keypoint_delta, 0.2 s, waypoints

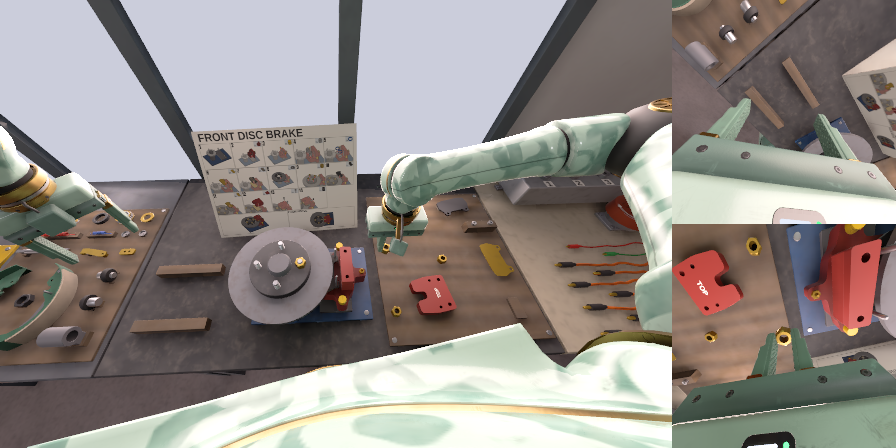R 120 460 270, 0 100 -1, -100 0 -4, 20. L -438 357 220, 0 100 0, 72 0 69, 89. Base. Head -12 54. Camera 577, 0 81 59, 100 0 0

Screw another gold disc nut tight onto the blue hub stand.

R444481491476501504519501493 L500500500 B500500500
